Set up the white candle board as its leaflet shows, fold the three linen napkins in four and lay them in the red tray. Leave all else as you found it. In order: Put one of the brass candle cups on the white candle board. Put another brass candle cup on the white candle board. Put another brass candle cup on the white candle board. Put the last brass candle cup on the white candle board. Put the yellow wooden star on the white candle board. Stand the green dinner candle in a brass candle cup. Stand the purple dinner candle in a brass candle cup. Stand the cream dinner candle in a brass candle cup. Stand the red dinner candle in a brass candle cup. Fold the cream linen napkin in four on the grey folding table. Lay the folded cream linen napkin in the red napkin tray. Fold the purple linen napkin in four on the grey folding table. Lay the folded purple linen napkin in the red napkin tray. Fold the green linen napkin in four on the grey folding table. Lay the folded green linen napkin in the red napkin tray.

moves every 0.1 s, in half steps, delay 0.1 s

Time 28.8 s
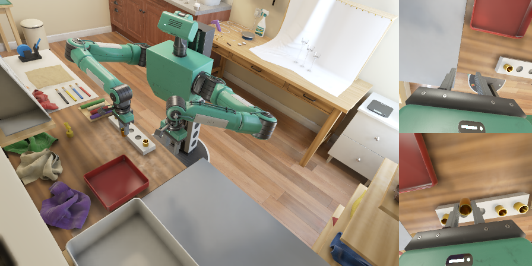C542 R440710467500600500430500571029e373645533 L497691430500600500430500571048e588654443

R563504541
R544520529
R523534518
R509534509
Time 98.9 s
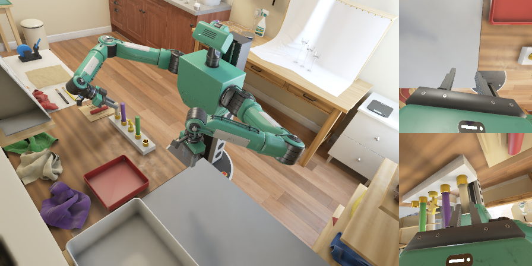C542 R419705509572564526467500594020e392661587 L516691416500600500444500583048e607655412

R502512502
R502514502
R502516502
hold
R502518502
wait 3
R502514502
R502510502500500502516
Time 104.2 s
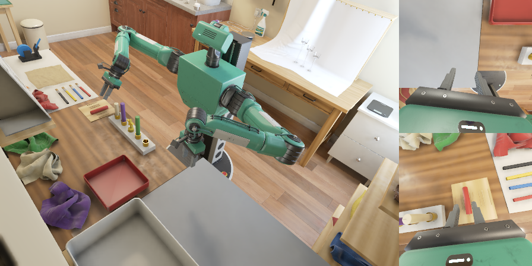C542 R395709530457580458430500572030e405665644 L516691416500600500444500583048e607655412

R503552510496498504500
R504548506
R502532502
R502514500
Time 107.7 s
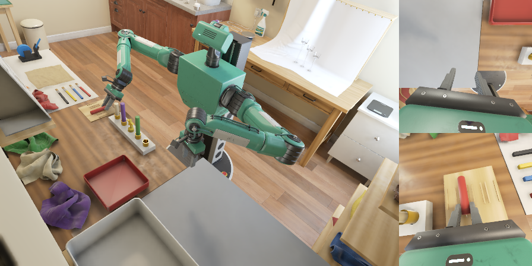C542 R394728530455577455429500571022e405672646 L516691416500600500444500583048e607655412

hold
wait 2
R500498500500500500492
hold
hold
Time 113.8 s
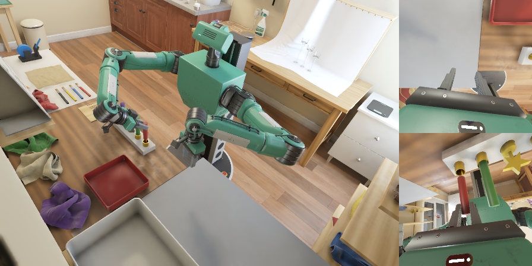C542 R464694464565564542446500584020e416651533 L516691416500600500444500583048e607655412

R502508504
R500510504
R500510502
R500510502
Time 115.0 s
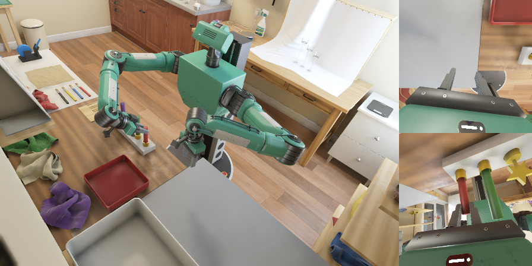C542 R465700464565564542446500584020e415654533 L516691416500600500444500583048e607655412

R500498504
hold
hold
hold
R500504502
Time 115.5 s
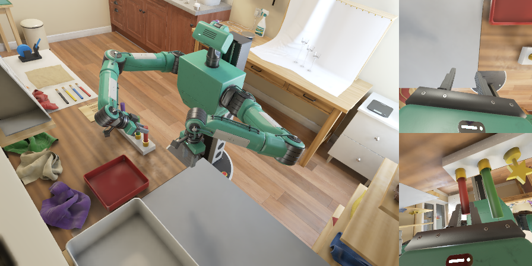C542 R465700464565564542446500584020e415654533 L516691416500600500444500583048e607655412

R500510502
R500512504
R500514504
R500512502
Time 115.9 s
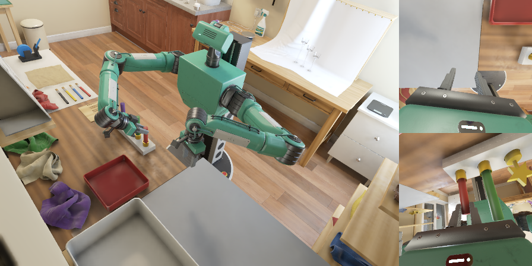C542 R464701464565564542446500584020e415655533 L516691416500600500444500583048e607655412

R502510502
R502510504
R502510504
R500512504
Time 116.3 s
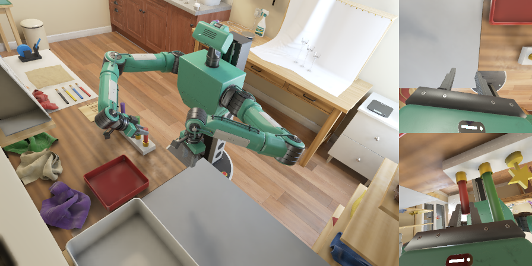C542 R465703464565564542446500584020e415656533 L516691416500600500444500583048e607655412

hold
R502510504
R502512504
R500512504
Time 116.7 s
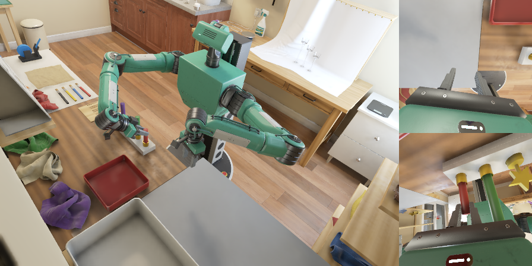C542 R465704464565564542446500584020e415657533 L516691416500600500444500583048e607655412

R500510504
R502510504
R502512504
R500512504500500500500
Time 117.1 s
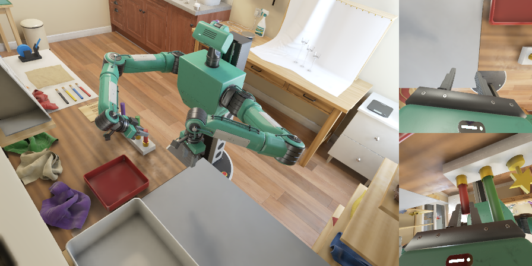C542 R465705464565564542446500584020e415657533 L516691416500600500444500583048e607655412

R500512504
R502512504
R502514504
R502516504
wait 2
R500518504
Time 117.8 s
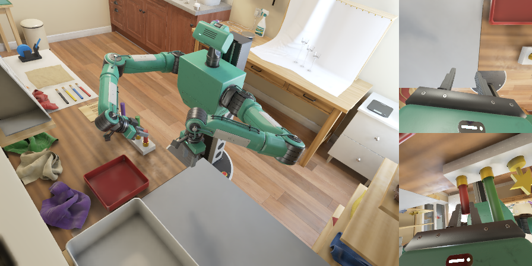C542 R464706464566563542446501584020e415658533 L516691416500600500444500583048e607655412

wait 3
R502512504
R502508504500500504514
hold
hold
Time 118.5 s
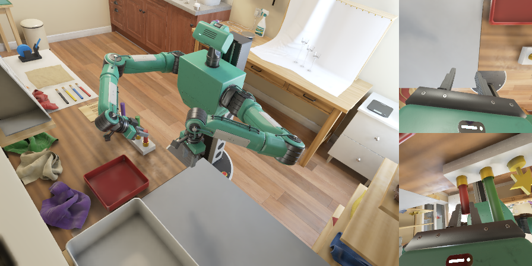C542 R464706464565563542446500584026e415658532 L516691416500600500444500583048e607655412

hold
hold
hold
hold
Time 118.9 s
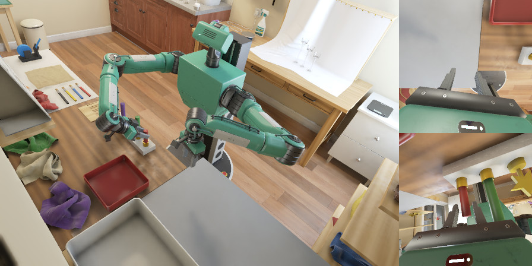C542 R465707464564564542446500584034e414658533 L516691416500600500444500583048e607655412

R490484495
R479468488
R467452482
R457442479498500500503
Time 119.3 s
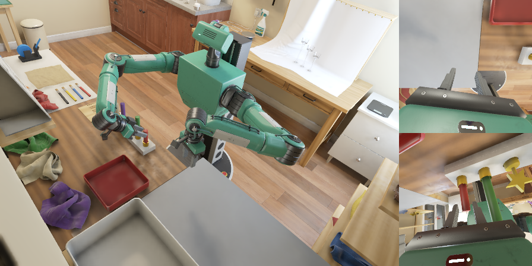C542 R461702462565564542446500584034e415657532 L516691416500600500444500583048e607655412

R447448480493498508500
R439462483489496515500e521468488
R435474487484494521500
R433482489480494527506
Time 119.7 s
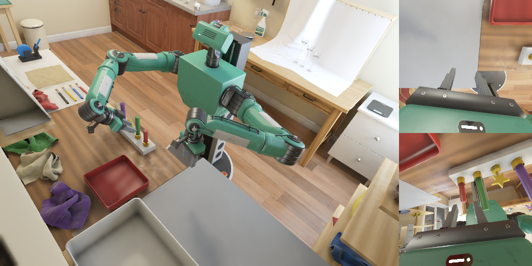C542 R449692457559571539444501583037e419652530 L516691416500600500444500583048e607655412

R430486491480494527500
R428486493480494527503
R430488493480494527500
R430490491480494527503
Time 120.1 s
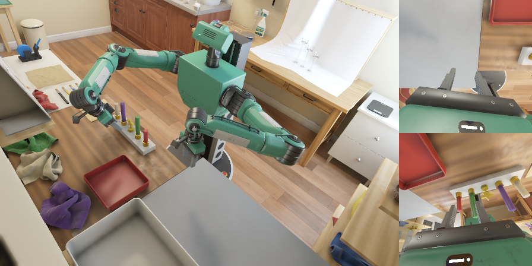C542 R433689454541586529440501580046e420645531 L516691416500600500444500583048e607655412

R430496491480494527500e501478512
R428502493480494527500e497480516
R428508495478494526500e489488519
R426512495478496526500e484494523
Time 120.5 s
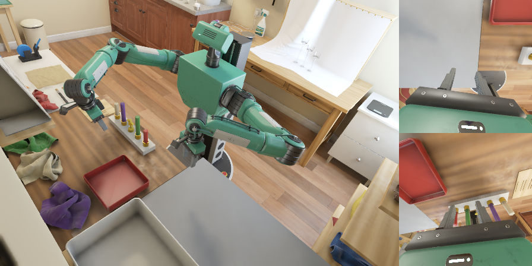C542 R417689452521596517436501577049e419640535 L516691416500600500444500583048e607655412

R424520494476496524500e480498527
R424524494476496524500
R424530496478496524500
R424532496478496524500
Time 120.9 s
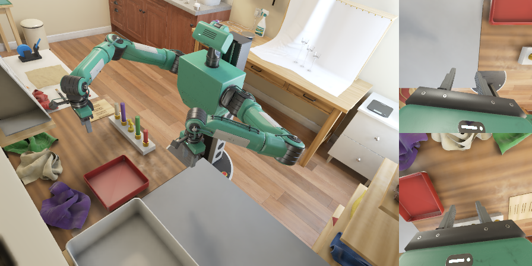C542 R400694450502600500434501575049e414639542 L516691416500600500444500583048e607655412

R424534496476498524500
R424534496476498524500
R424534496476496524500
R426534496478496524500
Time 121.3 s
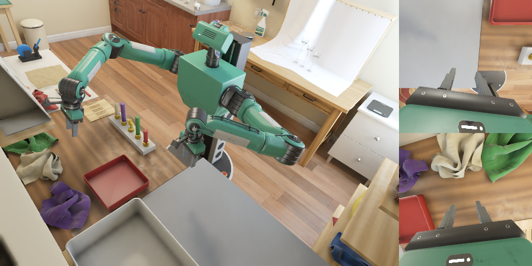C542 R383702449484597483432501573049e409641550 L516691416500600500444500583048e607655412

R434530497480496523500
R446522498483498519500e489510517
R462516499487498513500
R474508500491498509500
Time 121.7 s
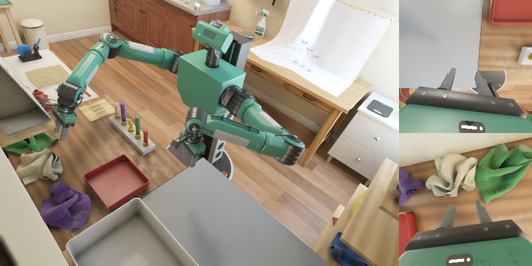C542 R369708448469590470430500571049e405644555 L516691416500600500444500583048e607655412

R488504501
hold
hold
hold
R500500502494506498500
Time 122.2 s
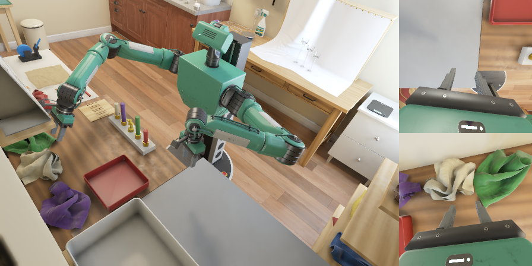C542 R367709448467589467429500571049e404645556 L516691416500600500444500583048e607655412

R498500502490510495500
R496502500486516493500
R498504498482520493500
R498504498481524491500
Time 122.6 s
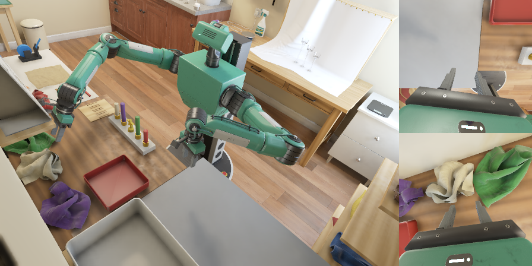C542 R366710447467587463436509577049e403645558 L516691416500600500444500583048e607655412

R496504500479524490497
R496504500479524490500
R496504500481524491500
R496504498481524491500
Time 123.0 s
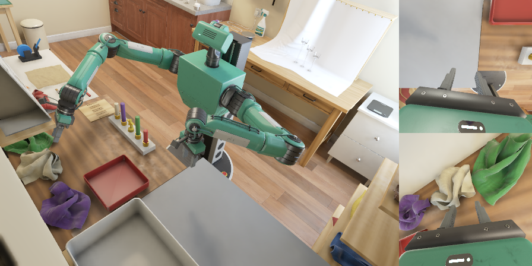C542 R365711446466583456453525584046e401646561 L516691416500600500444500583048e607655412

R496504498479524490500
R494504498479524490500
R496504500479524490500
R496502500479524490500
